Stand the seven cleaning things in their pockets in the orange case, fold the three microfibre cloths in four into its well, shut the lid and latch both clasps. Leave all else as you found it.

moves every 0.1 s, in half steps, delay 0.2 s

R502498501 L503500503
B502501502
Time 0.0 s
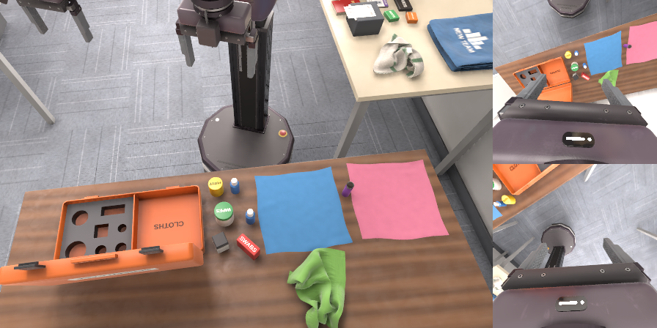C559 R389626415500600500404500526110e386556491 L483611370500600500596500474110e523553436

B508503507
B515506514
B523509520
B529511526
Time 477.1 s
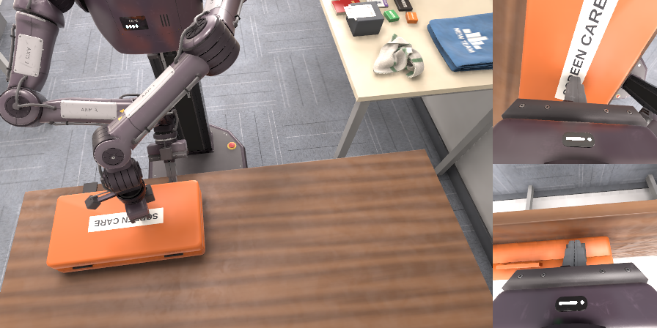C559 R438724366509571431599500513000e358654383 L423709335493600496463501593000e478610384

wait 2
R499498482
hold
R500498479
R502498477
hold
R500498479
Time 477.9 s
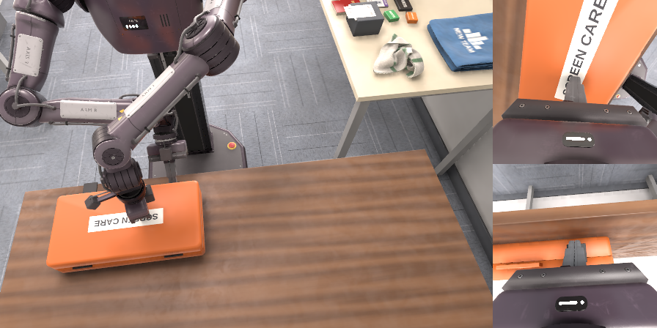C559 R438724365509571431599500513000e358653383 L423709334492600496463501593000e478610384

R500498479 L501522504
R500498477
hold
R502496477
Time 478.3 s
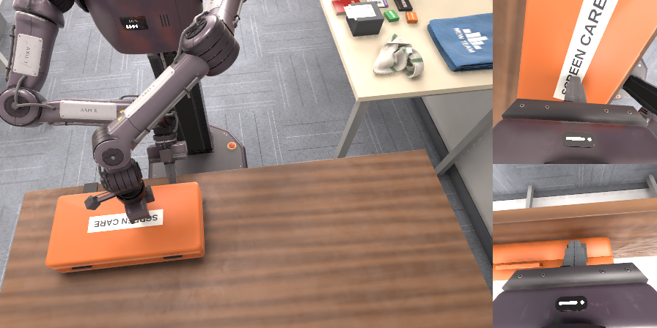C559 R438725364509572431599500514000e358653382 L423709334492600496463501593000e478610384

R502496477
R502496477
R499498475
hold
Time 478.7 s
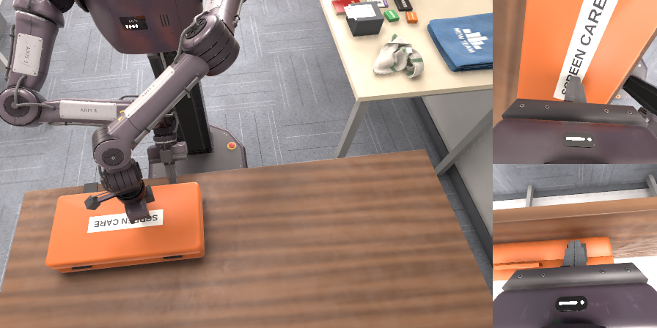C559 R438725364509572431599500514000e359653382 L423709334492600496463501593000e478610384

R500496477
hold
hold
L500522508
hold
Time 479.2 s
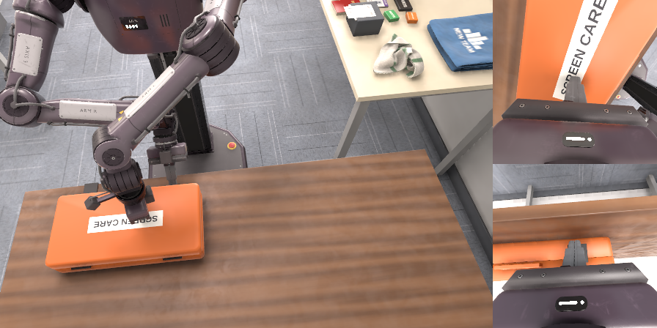C559 R438725363509572431599500514000e359652382 L423709334492600496463501593000e478610384

hold
Re490496501
Re475504509
Re474504509
Re477500508
R501496481e479498506
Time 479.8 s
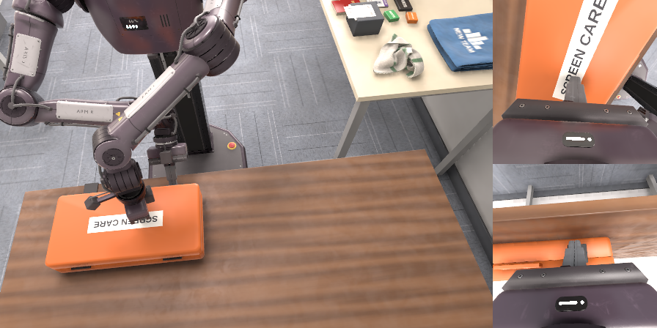C559 R438725363509572431599500514000e354655385 L423709334492600496463501593000e478610384

Re483498505
Re485500504
hold
Re491500505
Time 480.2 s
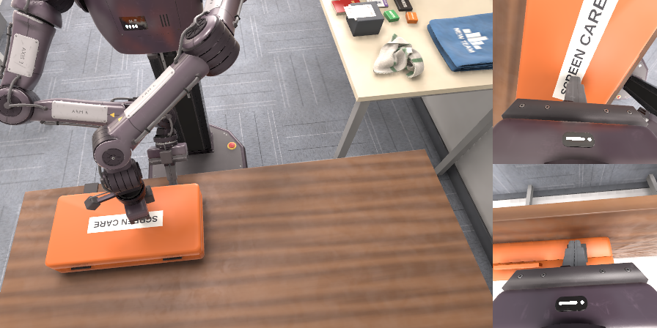C559 R438724363509571431599500514000e350656388 L423709334492600496463501593000e478610384

hold
Re493504506
hold
Re498510509
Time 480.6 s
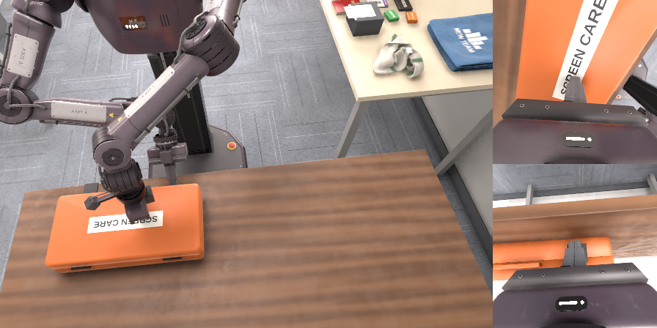C559 R438724363509571431599500514000e348658390 L423709334492600496463501593000e478610384

hold
Re503514510
Re506520515
R498498486e510528520
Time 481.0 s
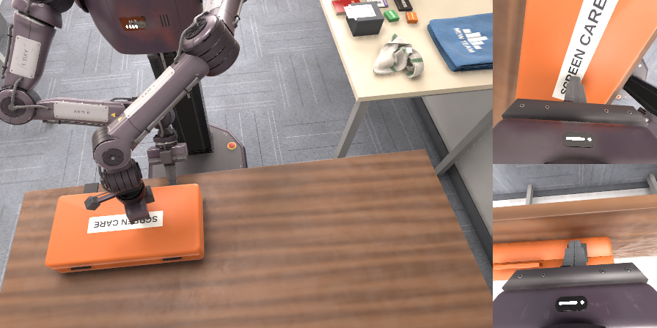C559 R438724363509571431599500514000e348660391 L423709334492600496463501593000e478610384

R494494508 L500520508
R481490536 L500516508
R464478543 L496498507
R447462525 L489478507501500502500
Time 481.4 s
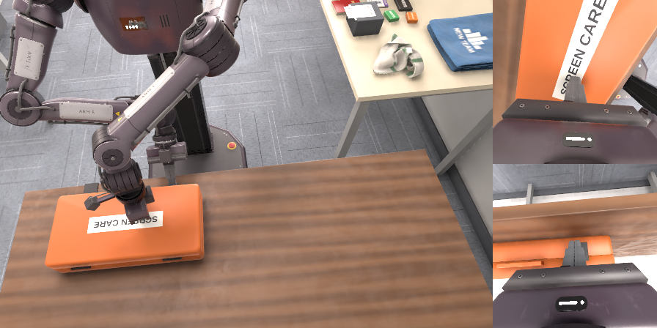C559 R436723366509571430599500513000e351659389 L423709334492600496463501593000e478610384

R434460510 L476472504498500507500
R428468503 L470480504496500509500
R427474497 L464492504495500512500
R426474494 L461498500495500514500
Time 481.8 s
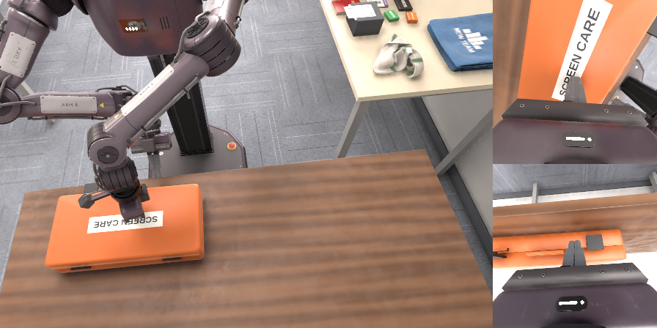C559 R422716368509570430599500513000e341645385 L419705334488599496463500593000e478608384

R425476492e405484568 L463498500495500514500
R425478492 L463498500495500514500
R425482492 L463500500496500509500
R426486487 L465502499498500507500
